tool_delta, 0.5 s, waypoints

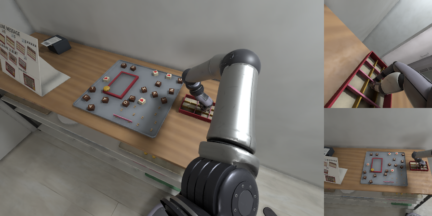R 209 608 473, 1 100 0, 84 -1 -54, 0, tips 13 32 105, 14 43 105, 6 37 55, -8 34 48. Base. Head -46 52. Camera 1426, 0 78 62, 100 0 0

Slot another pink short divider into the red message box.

R500500491500500500501t500495500i499505501m500500500r500501500 B501500500
